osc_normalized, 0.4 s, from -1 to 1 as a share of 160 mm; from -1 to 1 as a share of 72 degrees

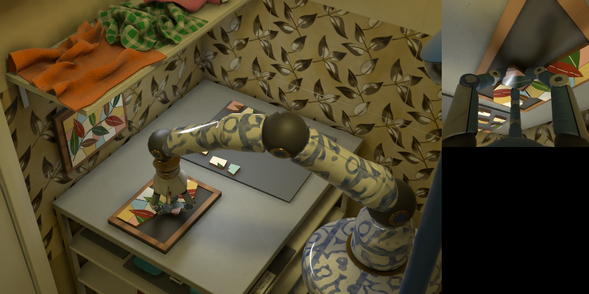R 572 149 37, 7 -16 -98, 100 7 6, 38, tips 0 -27 146, 24 14 146, -23 13 147. Base. Camera -162 1028 1206, 42 -63 -65, -84 -55 -1

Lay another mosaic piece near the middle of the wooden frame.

[0.012, -0.007, -0.019, 0.000, 0.000, -0.021, 0.67, 0.000, -0.009, 0.004, 0.016, 0.008, 0.007, -0.017, 0.009, 0.009, 0.000, 0.000, 0.000]
